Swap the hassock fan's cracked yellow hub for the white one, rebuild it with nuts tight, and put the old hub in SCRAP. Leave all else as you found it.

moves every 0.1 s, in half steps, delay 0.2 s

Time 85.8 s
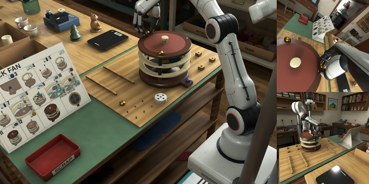C539 R506668581499600501411500455016t521548676i534584677m509585678r486561580l469559572e575632509

Rt499508498i499498499m500496498
R501500498t499506499i500499500
hold
Rm500497499
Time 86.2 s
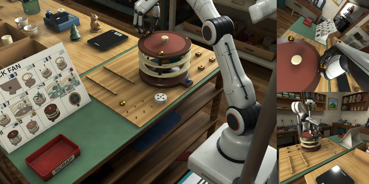C539 R506668581499600500411500454016t521548676i533584677m508585678r486561580l469559572e575633510

R501496498
R502494499500498500500
R501492498
R501492498
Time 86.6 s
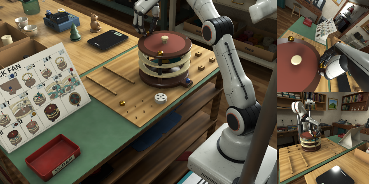C539 R506668581500600500411500454016t521548676i534585678m509586678r486561580l469559572e574634511

R501492498
R501490498
R501490498
R502492499
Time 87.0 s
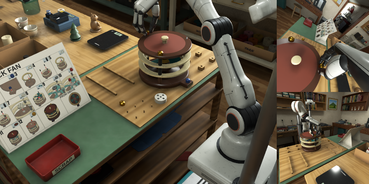C539 R506666581500600500411500454016t521548676i534585678m509586678r486561580l469559572e574634511

hold
hold
R501496498
R501484498
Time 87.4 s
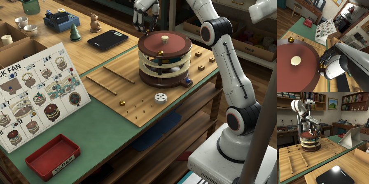C539 R506665581500600500411500454016t521548676i534585678m509586678r486561580l469559572e574635512

R500470494500504500500
R486462475500518500500
R472462454500534500500t500507498i499497499m500495498
R464470444502544501500t500508498
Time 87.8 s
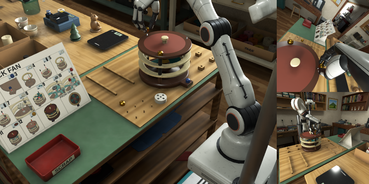C539 R505660579500600499409500459016t521548676i534585678m509586678r486561580l469559572e574633510

R464484446502550501500t500510497i499496498m500494497
R462494443501554502500i499496499
R455498433503556503500t500509497
R451500425503556503500
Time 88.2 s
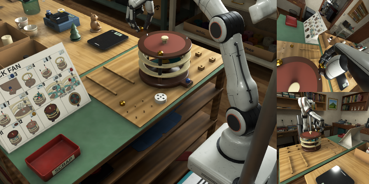C539 R497657567501600498400501494015t521548676i534585677m509586678r486561580l469559572e579619489

R454506428503554503500
R458516436503552503500
R462526443503550503500
R467534449504550501500
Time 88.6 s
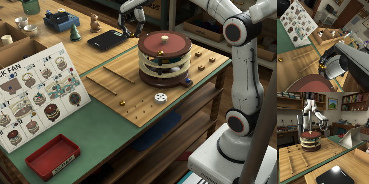C539 R487659553501600499406501535015t521548676i534585678m509586677r486561580l469559572e586612470

R472540454502550501500
R474546461501548502500
R478552467502546501500
R480560469502548501500
